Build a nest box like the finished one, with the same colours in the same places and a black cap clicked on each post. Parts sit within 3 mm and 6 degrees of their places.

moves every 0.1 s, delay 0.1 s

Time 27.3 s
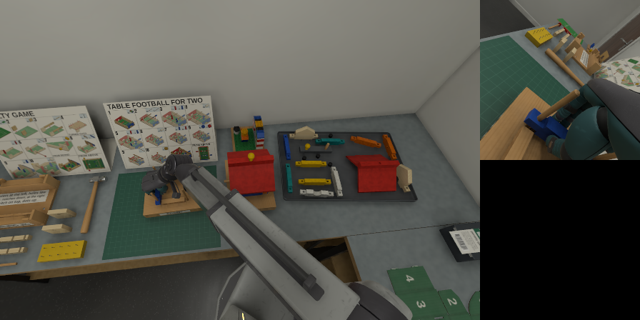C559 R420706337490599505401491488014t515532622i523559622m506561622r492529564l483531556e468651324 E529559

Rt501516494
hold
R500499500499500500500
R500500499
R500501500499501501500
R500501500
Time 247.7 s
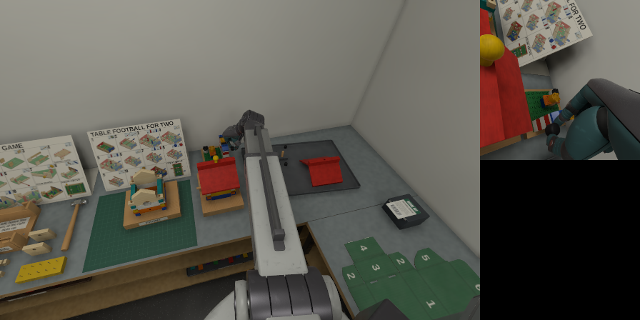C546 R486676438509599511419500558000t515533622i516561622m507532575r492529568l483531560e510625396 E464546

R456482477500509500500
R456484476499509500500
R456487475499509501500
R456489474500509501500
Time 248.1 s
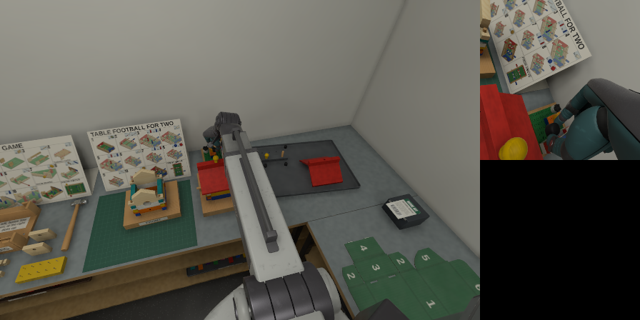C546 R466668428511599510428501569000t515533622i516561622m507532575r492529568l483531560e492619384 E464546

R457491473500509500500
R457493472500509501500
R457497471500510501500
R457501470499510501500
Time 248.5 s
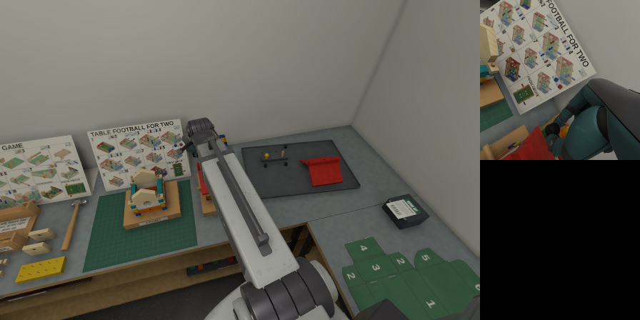C546 R447664415511599509439500579000t515533622i516561622m507532575r492529568l483531560e475615370 E464546

R458506470499510501500
R460510469500511500500
R463516469500511500500
R465522469499511500500
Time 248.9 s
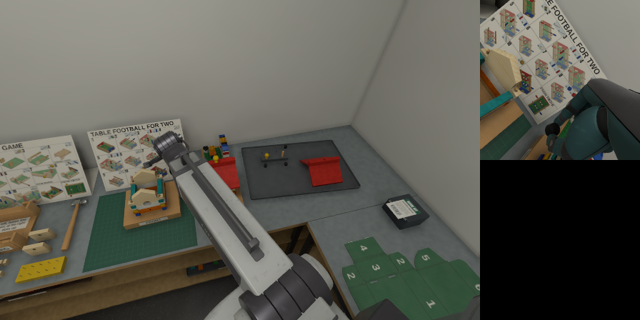C546 R429667400513599507452500588000t515533622i516561622m507532575r492529568l483531560e457617357 E464546

R469528471499511501500
R474531475500510501500
R482531481500509500500
R489528487499507500500
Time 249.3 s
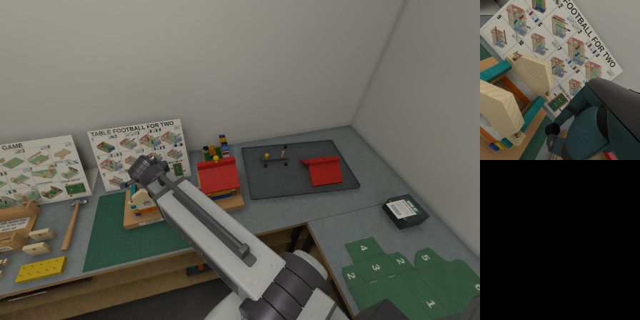C546 R417680388513599505467500594000t515533622i516561622m507532575r492529568l483531560e443627345 E464546

R495520493499504501500
R498513498
R499506500
hold
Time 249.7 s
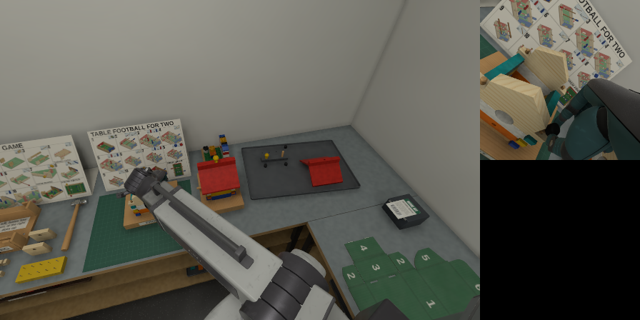C546 R414688385513599504472500596000t515533622i516561622m507532575r492529568l483531560e438634342 E464546

Rt502507498m500500499r500500497
hold
hold
hold
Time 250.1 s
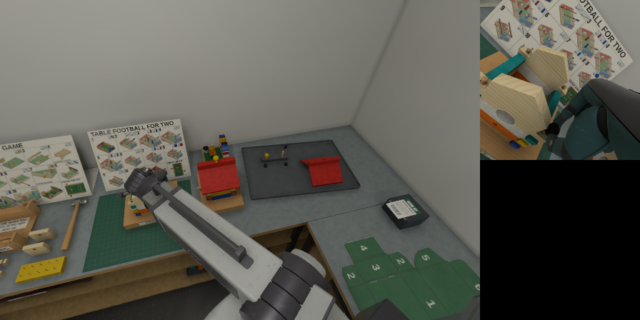C546 R414688385513599504472500596000t516533622i516561622m507532574r492529567l483531559e438634342 E464546

R501500502
R502500502
hold
hold
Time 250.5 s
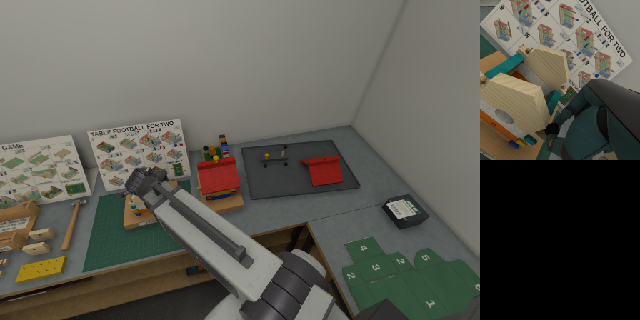C546 R415688385513599504472500596000t516533622i516561622m507532574r492529567l483531559e439634342 E464546

hold
R499501499t501509497i501492498m500500499
R497502498m500500498r500500497l500500499
R498503500t501510497i501491498m500500497
Rm500500497r500500497
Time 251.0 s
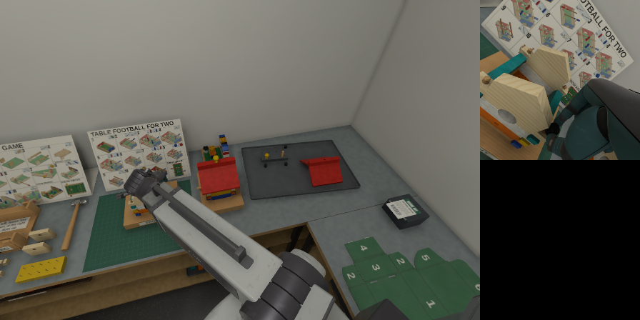C546 R414688384513599504472500596000t516533622i516561622m507533573r492529566l483531558e438635341 E464546

R500502502r500500497l501500499
R500503502
R500504502
R500504501
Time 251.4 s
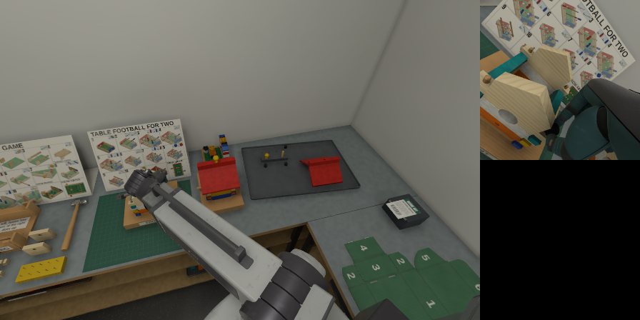C546 R414690385513599504472500596000t516533622i516561622m507533571r492529564l483531557e438636342 E464546

Rt500509497i501493498l500500501
Rm500500501r499501499l500500502
Rr499501500
Rt500510497i501491498
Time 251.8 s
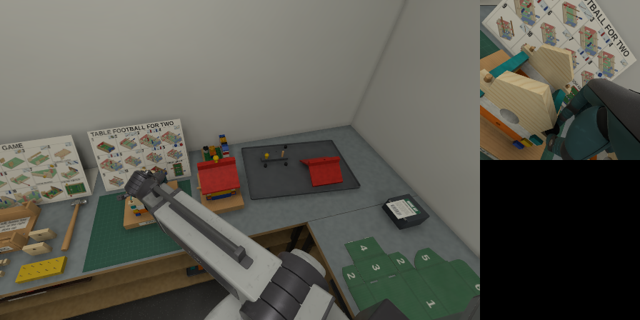C546 R414691385513599504472500596000t515533622i516561622m507533571r492529564l483531557e438636342 E464546

Rr500500499l501500501
R501502501m500500499r500500498l501500500
R501503501t500507498i501493498
Rt500502499i500498499r499500500l500500501
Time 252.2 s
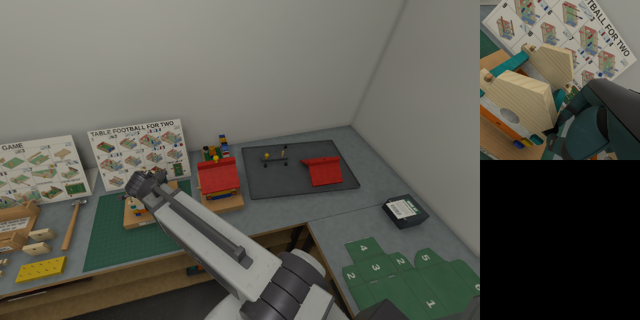C546 R414691385513599504472500596000t515534622i516560622m507533571r492529565l483531557e438637342 E464546

R500501501t501499500i500501500m500500501r500500501l500500501
Ri500501500
Rt501499500i500501500
Rt500498500i499501500
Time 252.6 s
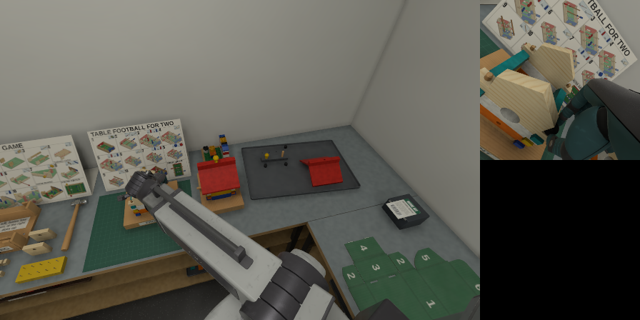C546 R414691385513599504472500596000t515533622i516562622m507533572r492529566l482531558e438637342 E464546

Rt500496500i499504501
Rt500494500i499506501m500501503r499500503l500500503
Rt500496500i499504501m500502506l500500504
Rm499502510r500499506l500501509
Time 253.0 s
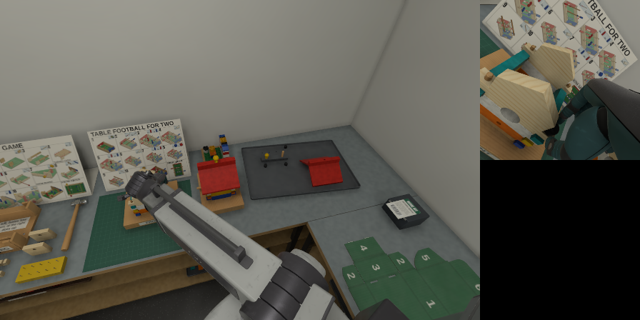C546 R414691385513599504472500596007t515528622i515567623m507533573r492529567l482531559e438637342 E464546

Rm499502506r500500506l500500505
Rr500500505
Rm500501503l500500504
Rm500501503r499502504l500501506
R500495501m500501503r500501502l500501502
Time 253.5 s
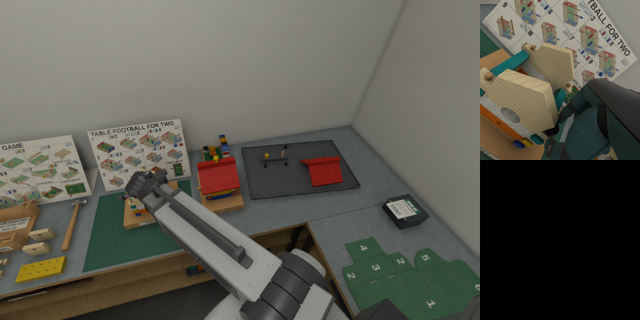C546 R414691385513599504472500596010t515527622i515568623m506535581r492529574l482531566e438637342 E464546

R500490502m500501504r500501501l500501502
R500490504499500503500r500501501l500501502
R500492507498500506500
R499495510497500509500
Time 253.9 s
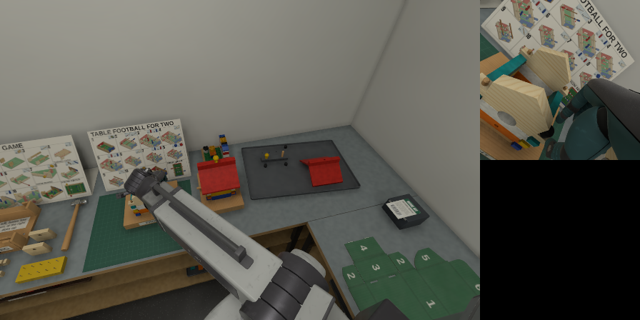C546 R414688385511599503472500596010t515527622i515568623m506536586r492531577l482532569e438634342 E464546

R498499512497500512500
R498501510497500510500
R499502507498500507500
R500505504
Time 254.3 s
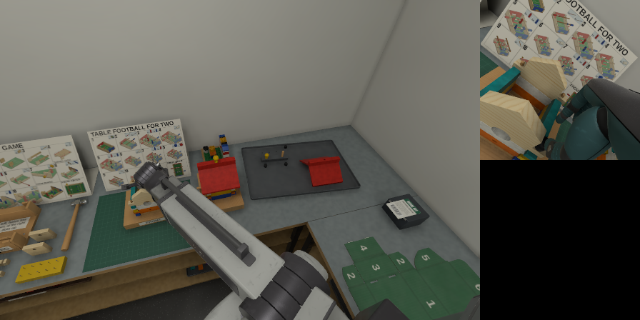C546 R412687389497600498472501596010t515527622i515568623m506536586r491531578l482532570e443634347 E464546

R501508502
R501510501
R500511501
R499511502t500498501
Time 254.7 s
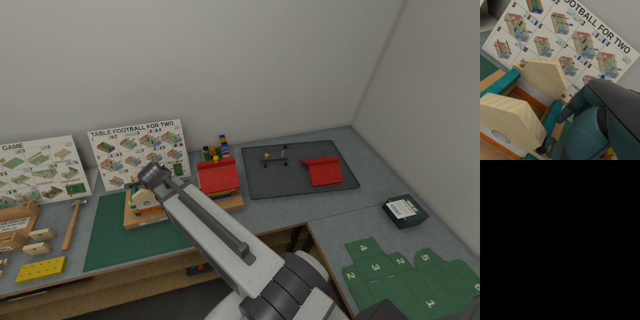C546 R414687390493600498472500596009t515528621i515568623m506536586r491531578l482532570e446633348 E464546

hold
R500507502t500498502
R500503502t500498503
R500499501
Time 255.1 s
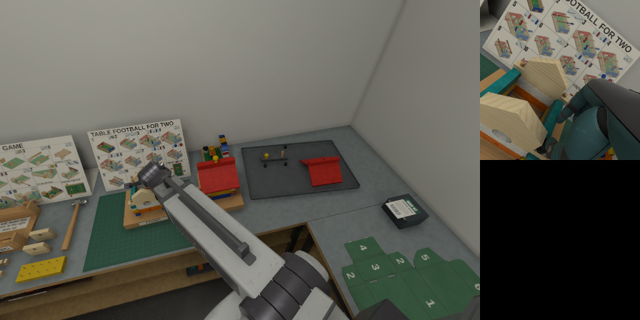C546 R413687390493600497472501596010t515528621i515568623m506536586r491531578l482532570e445633349 E464546

R500496500t500498502
R502496496
R503498491t500500499
R503501490t500501499
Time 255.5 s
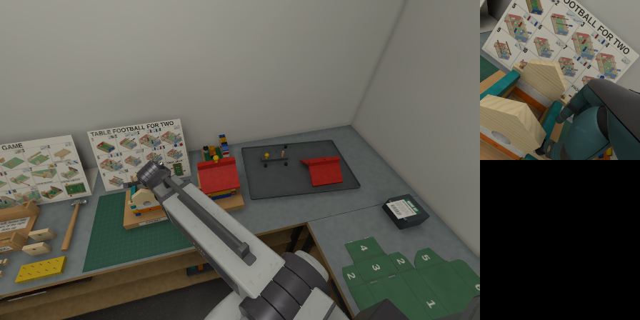C546 R412687389494600498472501596012t515526623i515568623m506536586r491531578l482532570e445634347 E464546

R503504491
R502508493
R501510496t500503500i500497500
R500509499t500506499i501494499
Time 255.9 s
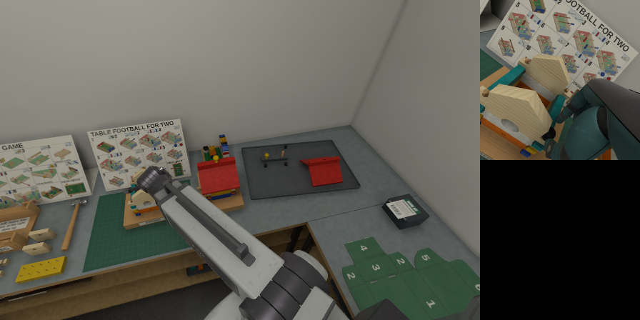C546 R413689384494600498472500596011t515526622i515568623m506536586r491531578l482532570e446635343 E464546

R500508501
Rt500505500
R501502501t500504500i499505500
Ri499506501
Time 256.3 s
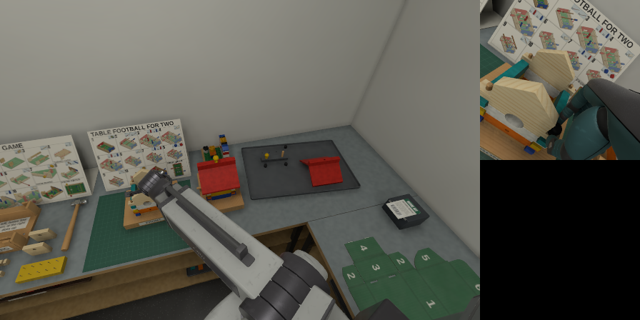C546 R413692384493600498472500596003t515532622i516564622m506537586r491531578l482532570e446638343 E464546

Rt500502499i500501500r500500499l501500500
Rt501506497i501493499m500498497r500499496l501500497
Rt501510496i502488498m500498496l502499496
Rm500498496r500499496
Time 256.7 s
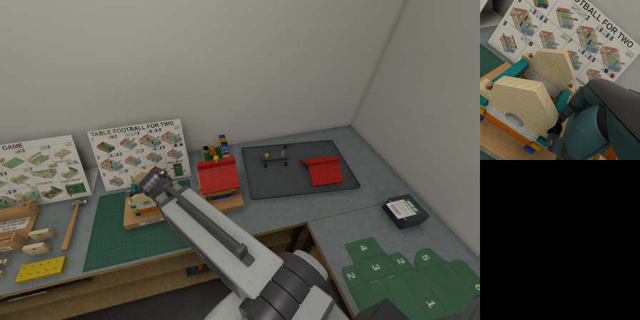C546 R413692384494600498472500596002t515534621i515566622m506536586r491531578l482532570e446638343 E464546

R500498502m500498496r500499496l502499496
R500497501m500498496r500499496l501499496
R500497501t501510497m500499496r500499496l501499496
Ri501492498m500499496r500499496l501499496
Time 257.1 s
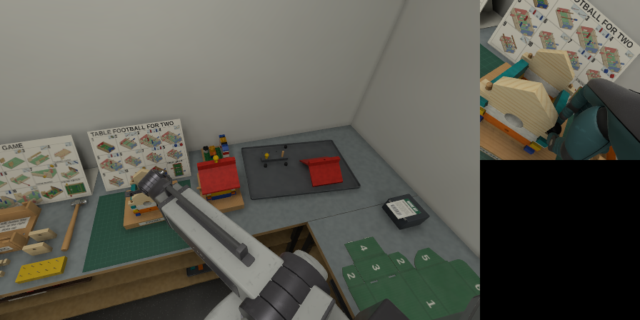C546 R413692384494600498472500596000t515535621i516563622m506534581r492530573l483531564e446638343 E464546

Rm500499496r500499496l501500497
Rm500499496r500499496l501500497
Rm500499496r500499496
Rt501508497i500494499l500500499
Rt500503499i500498500m500500501r500501500l500500501
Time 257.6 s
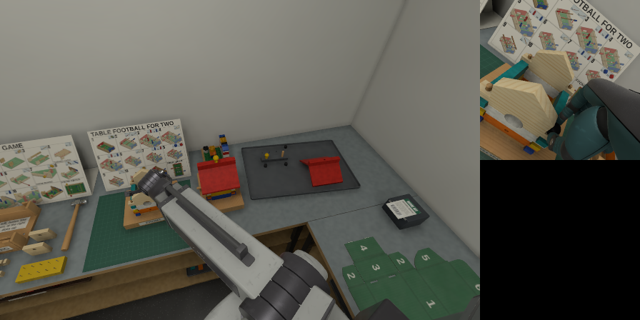C546 R413691384494600498472500596000t515535621i516563622m507532575r492528568l484530559e446637343 E464546

Rt500499500i500501500m500501503r500501502
hold
Rt500499500i500501500
Rt500499500
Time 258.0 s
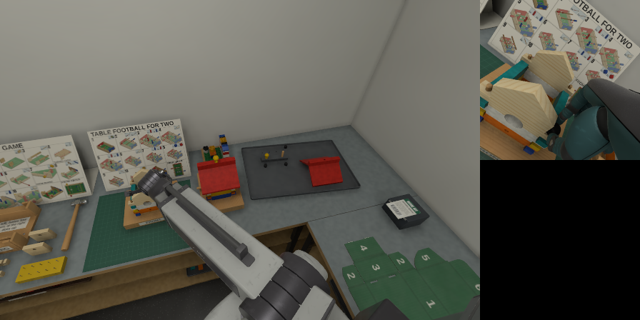C546 R413691384494600498472500596000t515534622i516565623m507533577r492529569l484530559e446637343 E464546

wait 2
Rl500500501
Rt500495500i500502500m500501503r500501503l500500504
Rt500494500i500503500r500500504l499501507
Rm500501503r500500505
Rm500502507r499501503
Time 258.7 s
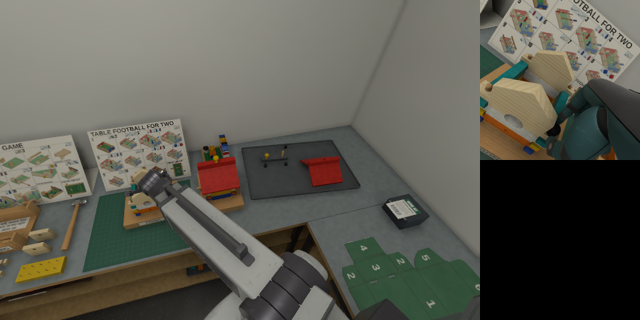C546 R413691384494600498472500596007t515529622i516567623m507534579r492529573l483530564e446637343 E464546

Rr499501502l500501503
R500499501t500498500i499502500r499501502
R500494501m500501502r500501502l500501502
R501488502l500501502
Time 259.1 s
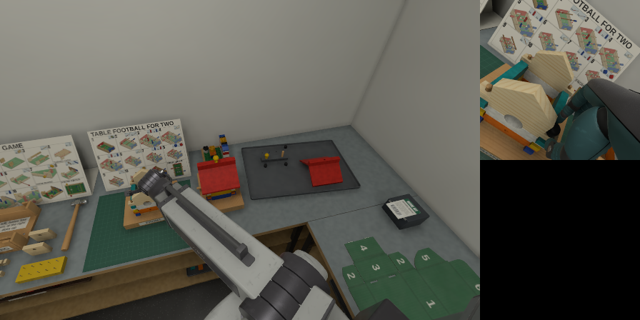C546 R413691384494600498472500596011t515527621i515569623m507536586r491530577l482531568e446637343 E464546

R502478505r500501501l500501502
R504470510500499500500l500501502
R510466520500496499500
R517466529501494497500
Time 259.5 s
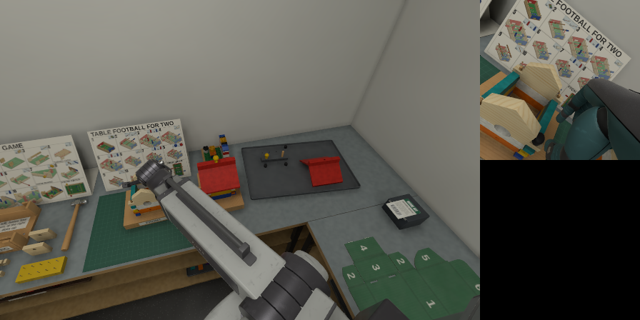C546 R415680387494600498470500596012t515526621i515569623m507536586r491532578l482532570e447630344 E464546

R523470534501492497500l500500501
R528475536501491497500
R533481537502491497500
R536486536502491497500
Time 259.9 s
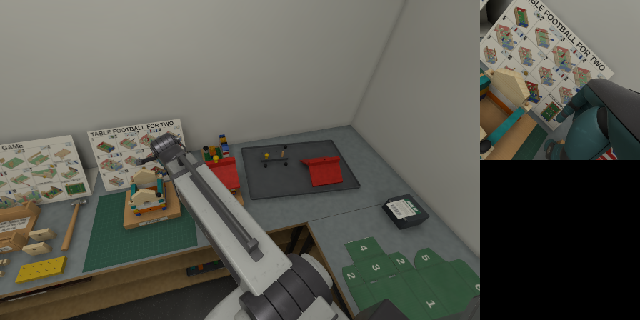C546 R426667402499600499459500591012t515526621i515569623m507536586r491532578l482532570e455618357 E464546

R539492534502490496500
R541497532502490496500
R543503530502491497500
R544507528503491497500
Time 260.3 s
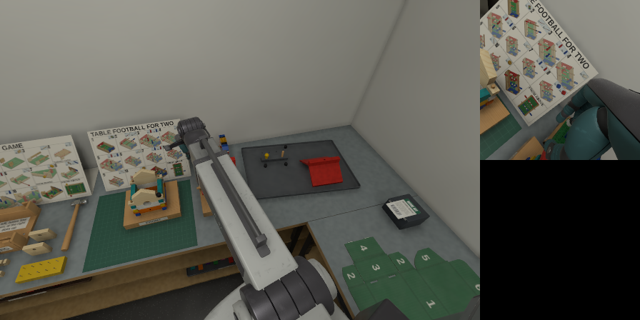C546 R443664417503600502446500584012t515526621i515569623m507536586r491532578l482532570e469615371 E464546

R544510526503491496500
R545513525503491496500
R545516523502491497500
R544518521502492497500
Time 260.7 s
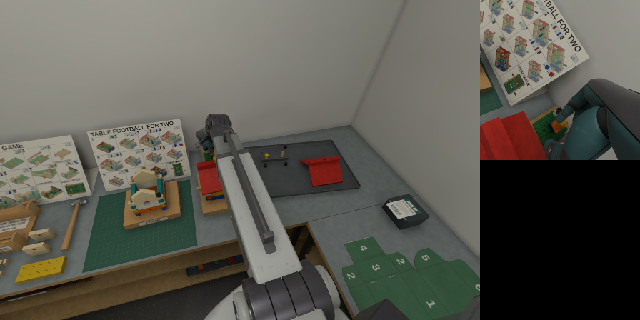C546 R463669428507600507434500575012t515526621i515569623m507536586r491532578l482532570e485618381 E464546

R544520521502492497500
R544522520502492498500
R543523518503492498500
R542524517503492497500
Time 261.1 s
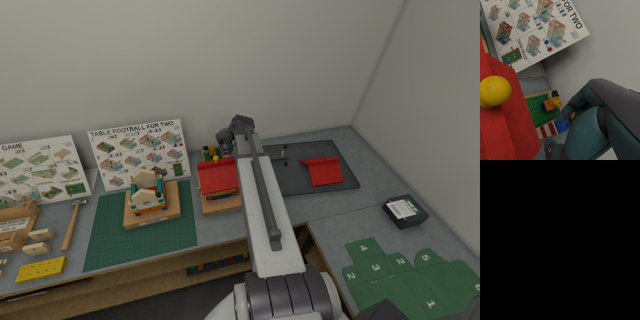C546 R483678437509599511425500567012t515526621i515569623m507536586r491532578l482532570e502626390 E464546

R542525517502492497500
R542527516502492498500
R541529516502493498500
R541529515502493498500
